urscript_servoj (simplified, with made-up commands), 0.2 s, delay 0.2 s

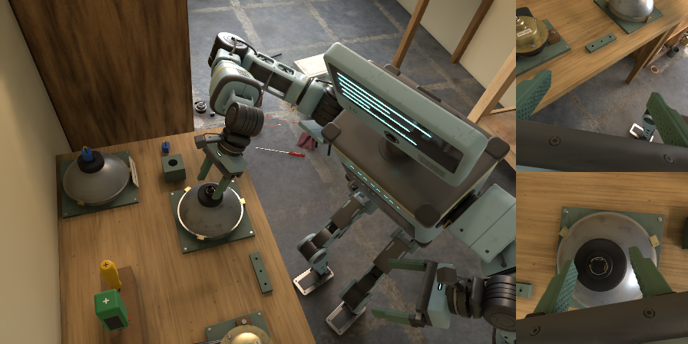R joints 148 61 -96 127 -96 85 68, 493 -265 983, 46 -2 -89, -3 -100 0, 60. L joints 81 68 -8 139 -69 75 0, 376 199 1062, 34 -73 -60, -92 -39 -5, 110. Torso joints 319. Base. Camera 829 242 1807, -44 -44 -78, -78 62 9
right: servoj([2.5824, 1.0686, -1.6722, 2.2201, -1.6775, 1.4874, 1.1863])
right: rq_move(115)
left: servoj([1.4110, 1.1806, -0.1372, 2.4291, -1.2063, 1.3082, -0.0001])
left: rq_move(0)
set_torso([0.319])
set_base([0.000, 0.000, 0.0000])

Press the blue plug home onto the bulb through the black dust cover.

right: servoj([2.6409, 1.1975, -1.6111, 2.1398, -1.6065, 1.6360, 1.1323])
right: rq_move(145)
left: servoj([1.4099, 1.1809, -0.1367, 2.4289, -1.2064, 1.3078, -0.0007])
set_base([0.000, 0.000, -0.0001])
